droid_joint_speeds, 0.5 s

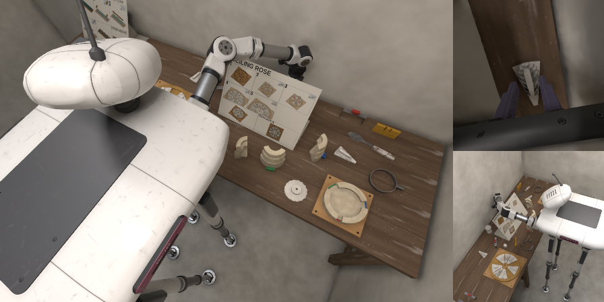R joints -13 107 121 72 68 74 -139, 837 -150 57, 0 14 -99, 100 -3 0, 34. Torso joints 671. Base. Camera 29 -345 965, 36 29 -89, 50 -86 -7

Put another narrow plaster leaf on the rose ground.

[0.01, -0.04, 0.02, -0.01, 0.02, -0.03, 0.00, 0.69, 0.000, 0.000, 0.000, 0.000]
